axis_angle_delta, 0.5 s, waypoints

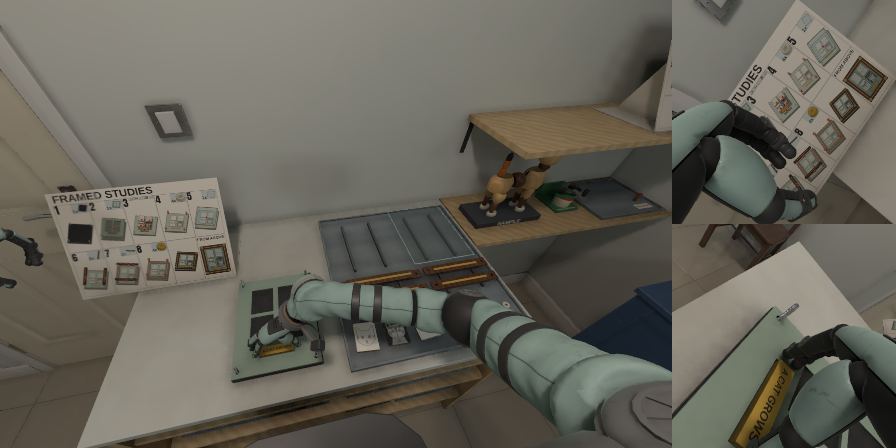R 347 73 32, 0 0 -100, 2 100 0, 81, tips 13 -11 103, 20 89 104, 5 89 105. L 440 448 312, 0 0 -100, -97 25 0, 30, tips 12 -18 104, 17 -61 105, 4 -61 105. Base. Head -12 42. Camera 83 -14 667, 71 -15 -69, -20 -98 1

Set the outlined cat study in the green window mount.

right position: 0.0 -1.2 5.3; rotation: -0.04 0.00 -1.00 5.1; gripper: 8.0; thumb: 0.0 0.0 0.0; index: 0.0 0.0 0.0; middle: 0.0 0.0 0.0
left position: 0.0 0.0 0.0; gripper: 3.1; thumb: 0.0 0.0 0.0; index: 0.0 0.0 0.0; middle: 0.0 0.0 0.0
base: 0.0 0.0 0.0
